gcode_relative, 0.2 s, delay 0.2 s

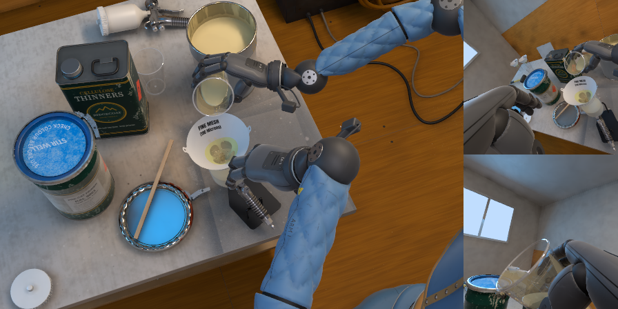R 726 -125 359, 61 52 -59, 74 -13 66, 50, tips 16 11 123, 26 77 124, 6 76 125, -15 79 121. L 484 63 500, 0 0 -100, -100 0 0, 96, tips 17 13 122, 29 -106 123, 6 -107 125, -18 -107 121. Camera 286 466 1482, 26 -38 -89, -89 -45 -6

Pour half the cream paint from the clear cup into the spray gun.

T1 G91 G1 X0.0 Y0.0 Z0.0 A0.0 B0.0 C0.0 S34.7
